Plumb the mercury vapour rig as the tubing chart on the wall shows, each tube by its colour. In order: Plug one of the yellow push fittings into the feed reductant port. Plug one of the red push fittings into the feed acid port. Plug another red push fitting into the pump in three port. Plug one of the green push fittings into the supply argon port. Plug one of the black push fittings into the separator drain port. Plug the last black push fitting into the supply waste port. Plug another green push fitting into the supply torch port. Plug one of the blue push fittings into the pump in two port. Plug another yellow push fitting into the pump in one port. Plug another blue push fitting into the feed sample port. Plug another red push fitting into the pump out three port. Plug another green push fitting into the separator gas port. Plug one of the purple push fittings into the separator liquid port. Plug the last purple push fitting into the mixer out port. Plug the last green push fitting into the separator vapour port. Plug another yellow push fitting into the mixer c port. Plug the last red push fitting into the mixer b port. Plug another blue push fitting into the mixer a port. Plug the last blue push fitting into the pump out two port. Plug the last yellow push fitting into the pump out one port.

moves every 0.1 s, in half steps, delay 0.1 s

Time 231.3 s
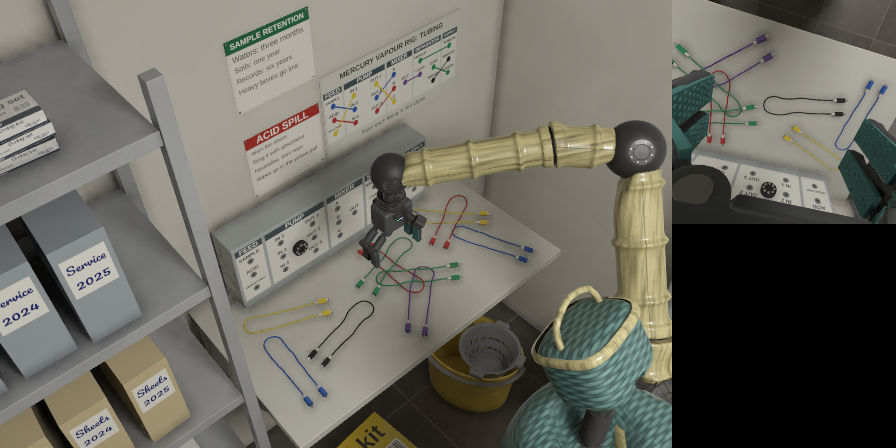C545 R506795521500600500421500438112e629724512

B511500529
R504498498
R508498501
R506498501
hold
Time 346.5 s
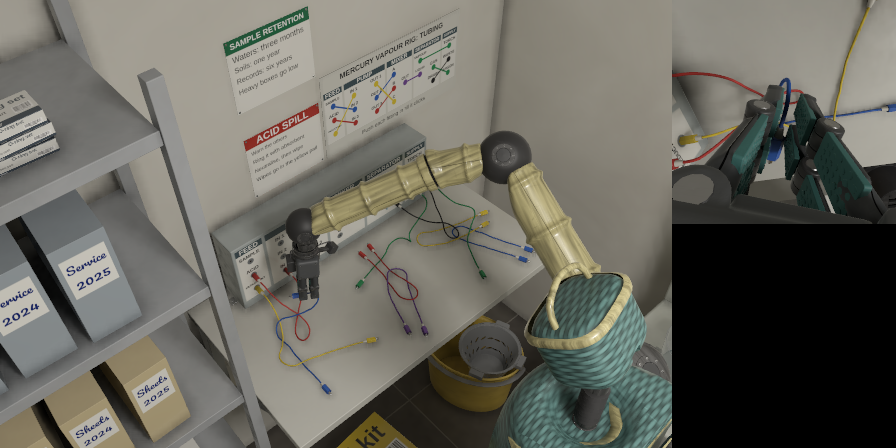C545 R455843534494600499514500401013e572745537

R496502526500538500500e497496494
R496506526500538500500e493496491
R496506526502538500500
R494508526502536502500
R494508528500536502500
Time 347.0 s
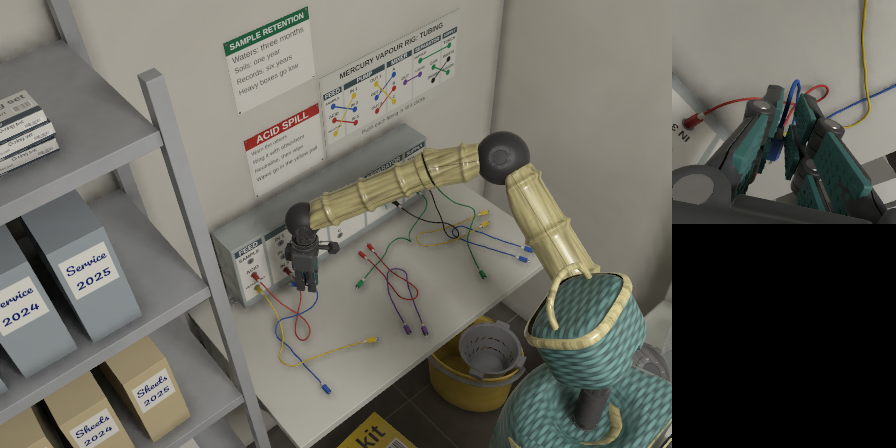C545 R454844541494600502478500402013e570744534

R494510528500538500500
R492510527500538500500
R490510527502538500500
R492510527502538500500e483506492
R491512529502538500500e482508494
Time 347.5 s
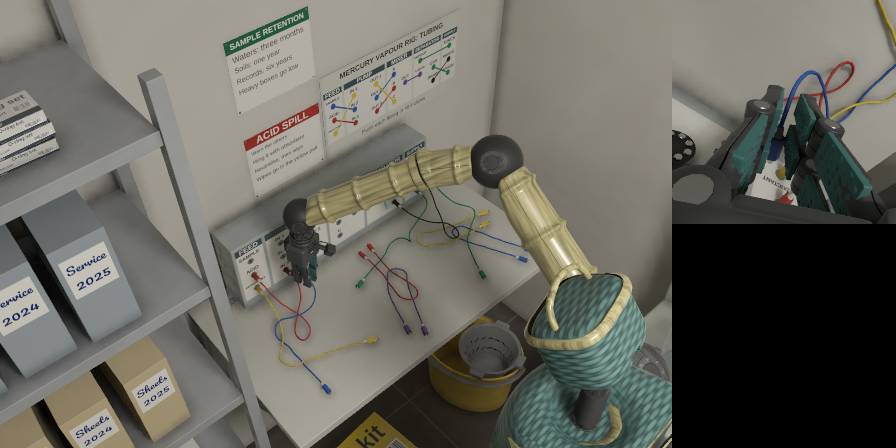C545 R452846549494600504446500416013e566743531

R489514531500536500500
R481514536500532500500
R472516542500526500500
R470516540502514500500
R477514530
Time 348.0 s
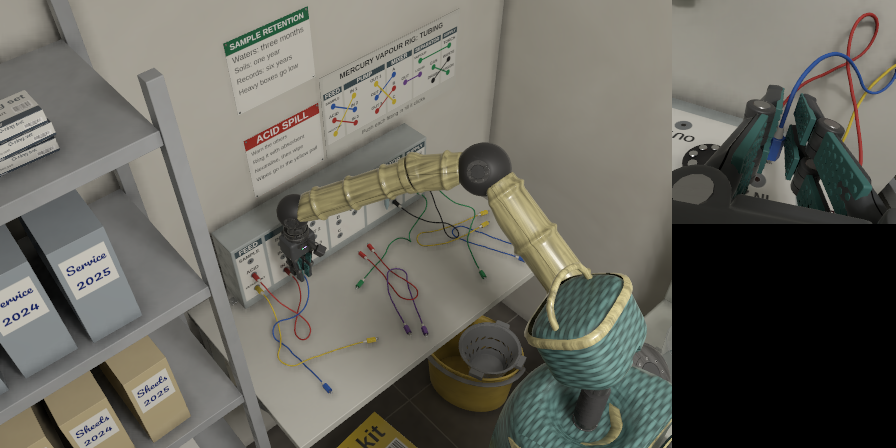C545 R448850558496600505423500437013e559748530

R489506515
hold
hold
hold
hold
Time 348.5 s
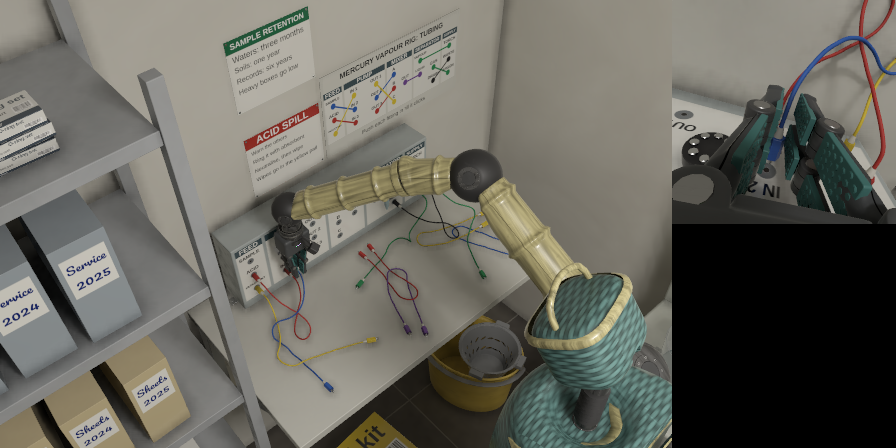C545 R445852562496600506421500438013e556751530

R493498505500500502500
R489498513502502502500
R486500517502502502500
R487500515502500502500
R487498515
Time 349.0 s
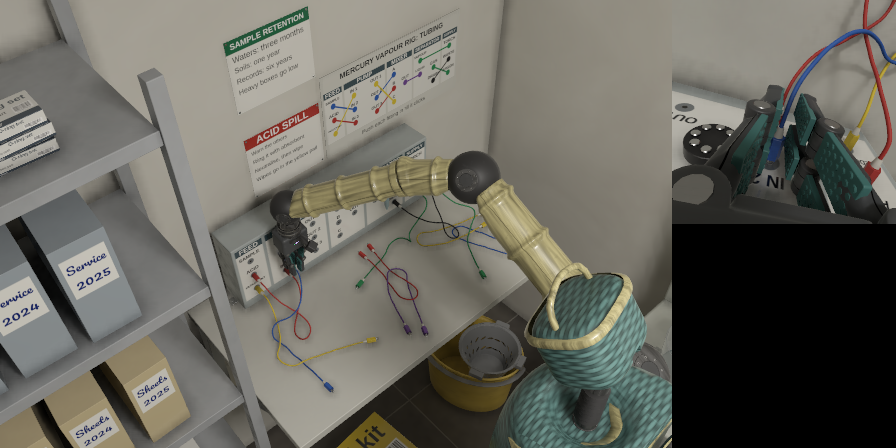C545 R443852565495600507421500439013e554752530

R486500517
R487500515
hold
R496500504
R500500498e512492503
